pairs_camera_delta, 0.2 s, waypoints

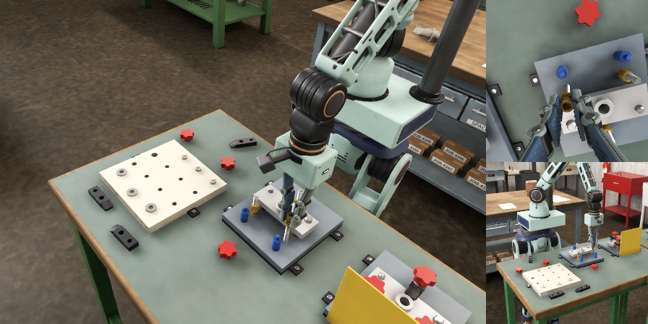R 98 108 778, -7 76 65, -67 -51 53, 16. Base. Camera 1543, 7 -76 -65

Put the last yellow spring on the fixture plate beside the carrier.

position x=-2 y=+9 z=+7 grip=-16 | base forward=+0 left=+0 turn_left=+0.0
